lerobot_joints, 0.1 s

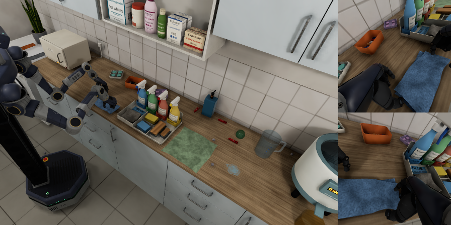R joints 23 63 -77 76 50 -71 55, 571 -40 50, -23 22 -95, 97 0 -23, 37, tips 15 11 124, 15 83 125, 7 44 75, -10 40 66, -21 39 59. L joints -19 35 31 85 2 -94 -2, 551 142 50, -22 -33 -92, -97 0 23, 37, tips 15 -11 124, 15 -83 125, 7 -43 74, -10 -40 66, -21 -39 60. Torso joints 635. Base. Camera 422 -1303 1197, 34 63 -70, 91 -41 7
{"right_j1.pos": 23.4, "right_j2.pos": 63.5, "right_j3.pos": -77.3, "right_j4.pos": 75.8, "right_j5.pos": 49.9, "right_j6.pos": -70.6, "right_j7.pos": 54.9, "right_grip.pos": 39, "right_thumb_x.pos": 15.5, "right_thumb_y.pos": 11.2, "right_thumb_z.pos": 124.4, "right_index_x.pos": 15.1, "right_index_y.pos": 82.6, "right_index_z.pos": 125.5, "right_middle_x.pos": 6.6, "right_middle_y.pos": 43.9, "right_middle_z.pos": 74.7, "right_ring_x.pos": -9.8, "right_ring_y.pos": 40.3, "right_ring_z.pos": 65.6, "right_little_x.pos": -21.3, "right_little_y.pos": 38.9, "right_little_z.pos": 59.3, "left_j1.pos": -19.4, "left_j2.pos": 35.4, "left_j3.pos": 31.5, "left_j4.pos": 84.6, "left_j5.pos": 1.9, "left_j6.pos": -93.7, "left_j7.pos": -1.9, "left_grip.pos": 39, "left_thumb_x.pos": 14.9, "left_thumb_y.pos": -10.9, "left_thumb_z.pos": 124.3, "left_index_x.pos": 15.1, "left_index_y.pos": -82.7, "left_index_z.pos": 125.0, "left_middle_x.pos": 6.6, "left_middle_y.pos": -43.1, "left_middle_z.pos": 74.3, "left_ring_x.pos": -9.8, "left_ring_y.pos": -40.4, "left_ring_z.pos": 65.8, "left_little_x.pos": -21.5, "left_little_y.pos": -39.3, "left_little_z.pos": 59.9, "t1.pos": 635.3, "forward.pos": 0.0, "left.pos": 0.0, "turn_left.pos": 0.0}

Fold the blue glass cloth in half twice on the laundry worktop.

{"right_j1.pos": 25.1, "right_j2.pos": 59.6, "right_j3.pos": -78.4, "right_j4.pos": 84.2, "right_j5.pos": 40.3, "right_j6.pos": -73.9, "right_j7.pos": 71.8, "right_grip.pos": 39, "right_thumb_x.pos": 14.6, "right_thumb_y.pos": 10.5, "right_thumb_z.pos": 123.9, "right_index_x.pos": 14.9, "right_index_y.pos": 82.9, "right_index_z.pos": 125.8, "right_middle_x.pos": 6.6, "right_middle_y.pos": 43.9, "right_middle_z.pos": 74.8, "right_ring_x.pos": -9.8, "right_ring_y.pos": 40.3, "right_ring_z.pos": 65.7, "right_little_x.pos": -20.8, "right_little_y.pos": 39.1, "right_little_z.pos": 59.1, "left_j1.pos": -16.6, "left_j2.pos": 38.8, "left_j3.pos": 30.5, "left_j4.pos": 78.3, "left_j5.pos": 7.0, "left_j6.pos": -93.0, "left_j7.pos": -11.4, "left_grip.pos": 38, "left_thumb_x.pos": 14.9, "left_thumb_y.pos": -11.0, "left_thumb_z.pos": 124.4, "left_index_x.pos": 15.0, "left_index_y.pos": -83.0, "left_index_z.pos": 125.1, "left_middle_x.pos": 6.6, "left_middle_y.pos": -43.2, "left_middle_z.pos": 74.4, "left_ring_x.pos": -9.8, "left_ring_y.pos": -40.4, "left_ring_z.pos": 65.5, "left_little_x.pos": -20.7, "left_little_y.pos": -39.7, "left_little_z.pos": 59.3, "t1.pos": 635.4, "forward.pos": -0.1, "left.pos": 0.2, "turn_left.pos": 0.0}
